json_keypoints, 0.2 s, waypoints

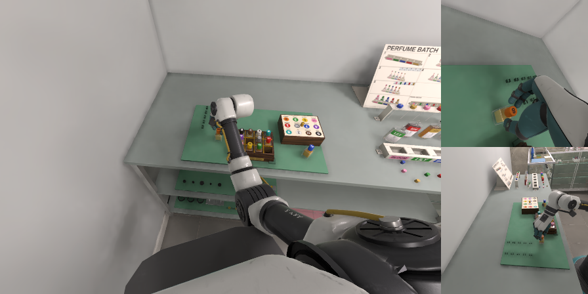R 585 -164 77, 0 0 -100, 93 36 0, 27, tips 15 26 125, 23 68 126, 6 68 125, -10 40 66, -22 39 59. Base. Camera 64 -24 673, 57 -16 -80, -28 -96 0
{"arm": {"points": [585.6, -164.3, 197.1, 563.1, -173.0, 77.2, 607.3, -156.0, 77.1], "thumb": [15.0, 25.7, 124.6], "index": [23.5, 67.9, 125.7], "middle": [6.3, 68.0, 125.3], "ring": [-9.8, 39.9, 65.7], "little": [-21.6, 39.0, 59.2]}, "base": [0.0, 0.0, 0.000]}

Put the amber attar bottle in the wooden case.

{"arm": {"points": [585.6, -164.6, 194.5, 563.4, -173.3, 74.6, 607.2, -156.5, 74.4], "thumb": [15.2, 25.6, 124.5], "index": [23.5, 68.0, 125.7], "middle": [6.3, 68.1, 125.2], "ring": [-9.9, 39.9, 65.5], "little": [-21.2, 39.2, 59.1]}, "base": [-0.1, -0.2, 0.000]}
